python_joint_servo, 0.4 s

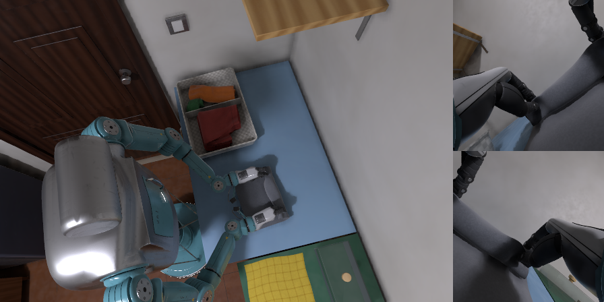R joints 24 17 -58 72 -80 -48 116, 564 -118 854, 79 0 -61, 61 0 79, 6, tips 17 31 125, 21 51 126, 7 53 127. L joints 35 12 -79 65 -66 -63 117, 562 60 853, 79 1 -61, -61 0 -79, 3, tips 17 -31 125, 21 -49 125, 9 -50 127. Torso joints 383. Base. Camera 363 -256 2044, 5 37 -93, 95 -32 -7
right.servo_j([0.416, 0.299, -1.007, 1.251, -1.394, -0.844, 2.023])
right.gripper.move(0.006)
right.move_thumb(0.017, 0.031, 0.125)
right.move_index(0.021, 0.051, 0.126)
right.move_middle(0.007, 0.053, 0.127)
left.servo_j([0.617, 0.206, -1.374, 1.135, -1.155, -1.094, 2.049])
left.gripper.move(0.003)
left.move_thumb(0.017, -0.031, 0.125)
left.move_index(0.021, -0.049, 0.125)
left.move_middle(0.009, -0.050, 0.127)
torso.move(0.383)
base.move(0.000, 0.000, 0.000)

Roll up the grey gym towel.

right.servo_j([0.412, 0.302, -1.015, 1.247, -1.421, -0.858, 2.047])
right.gripper.move(0.000)
right.move_thumb(0.018, 0.062, 0.113)
right.move_index(0.019, 0.031, 0.117)
right.move_middle(0.005, 0.041, 0.120)
left.servo_j([0.613, 0.206, -1.378, 1.132, -1.171, -1.103, 2.062])
left.gripper.move(0.000)
left.move_thumb(0.019, -0.060, 0.114)
left.move_index(0.019, -0.031, 0.116)
left.move_middle(0.005, -0.039, 0.120)
